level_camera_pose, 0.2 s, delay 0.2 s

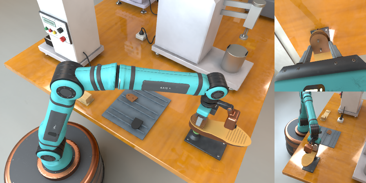R 301 836 547, 0 100 0, 56 0 83, 55. Base. Camera 1001, 1 76 65, 100 -1 0
R575709387500600500556500583055 B500500500

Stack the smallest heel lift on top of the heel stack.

R574708388500600500556500583068
